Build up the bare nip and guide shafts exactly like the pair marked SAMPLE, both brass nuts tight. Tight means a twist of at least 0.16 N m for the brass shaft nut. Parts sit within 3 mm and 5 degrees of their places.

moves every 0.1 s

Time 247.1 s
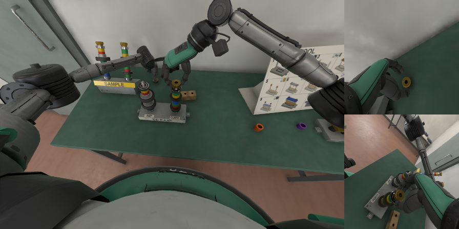C559 R503575329501600500400501496028t513523624i524566625m506566625r490543556l478542551e593545282 L473620391500600500507500400050t515486624i524421625m506421625r490460566l479461559e421552302 E508555

R500500498500554500500
R500500498500554500500t505517496m500493498
R499500498500554500500
R499501498500554500500
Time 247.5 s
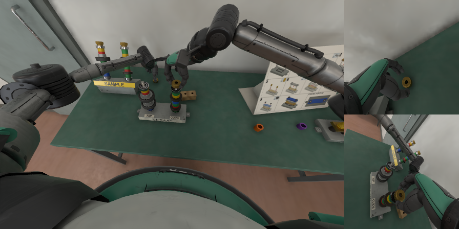C559 R503575329500600499433501574028t512523624i524566625m506567625r490543556l478542551e597542280 L473620391500600500507500400050t515486624i524421625m506421625r490460566l479461559e421552302 E508555

R499501498500555500500t507517496m500492497
R499501498500555499500e468492521
R498501498500555499500
R498501498499554498500e454487523
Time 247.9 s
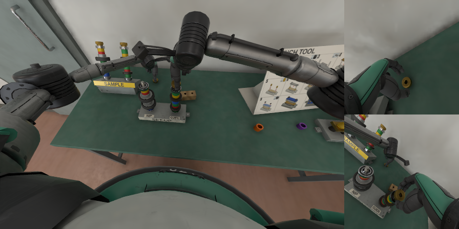C559 R503575329499600500505500600028t514523624i524567625m506567625r490543556l478542551e586540287 L473620391500600500507500400050t515486624i524421625m506421625r490460566l479461559e421552302 E508555

R497501498499554499500e454474521
R497501498499554498500e454462517
R498501498499554498500i498488497e453458512
R497501498499555498500e453455506
